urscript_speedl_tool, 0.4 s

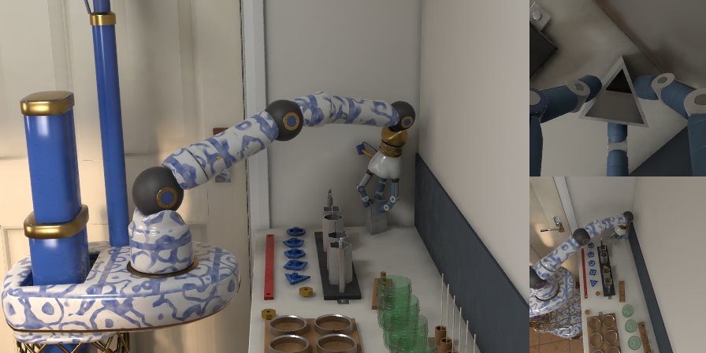R 272 640 2083, -21 95 21, 96 16 25, 31, tips 0 -24 147, 20 11 146, -21 12 146. Base. Camera 720, -1 26 97, 100 3 0

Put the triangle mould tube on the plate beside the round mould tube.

speedl(in_tool([0.002, -0.003, -0.010, 0.00, 0.00, 0.00]), a=5)
rq_move(227)
set_thumb([0.000, -0.003, 0.000])
set_index([0.002, 0.002, 0.002])
set_middle([-0.003, 0.002, 0.001])
set_base([0.000, 0.000, 0.000])
